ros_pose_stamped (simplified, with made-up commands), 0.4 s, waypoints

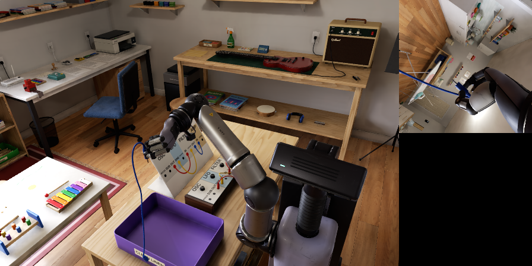R 275 -404 626, 61 -72 -33, 77 64 5, 1, tips 15 29 90, 16 47 91, 6 38 52, -9 37 47. Base. Camera 750 53 1068, -73 -44 -52, -49 87 -4
pose: {position: {x: 0.2751, y: -0.4038, z: 0.6260}, orientation: {x: 0.360, y: 0.730, z: -0.229, w: 0.533}}
gripper: {position: 0.0015}
thumb: {thumb_x: 0.0153, thumb_y: 0.0286, thumb_z: 0.0905}
index: {index_x: 0.0155, index_y: 0.0469, index_z: 0.0914}
middle: {middle_x: 0.0056, middle_y: 0.0385, middle_z: 0.0523}
ring: {ring_x: -0.0091, ring_y: 0.0369, ring_z: 0.0469}
base: {forward: 0.0000, left: 0.0000, turn_left: 0.000}

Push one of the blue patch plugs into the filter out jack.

pose: {position: {x: 0.2751, y: -0.4039, z: 0.6261}, orientation: {x: 0.362, y: 0.730, z: -0.226, w: 0.533}}
gripper: {position: 0.0005}
thumb: {thumb_x: 0.0163, thumb_y: 0.0399, thumb_z: 0.0851}
index: {index_x: 0.0184, index_y: 0.0342, index_z: 0.0835}
middle: {middle_x: 0.0057, middle_y: 0.0376, middle_z: 0.0521}
ring: {ring_x: -0.0091, ring_y: 0.0359, ring_z: 0.0468}
base: {forward: -0.0001, left: 0.0002, turn_left: 0.000}
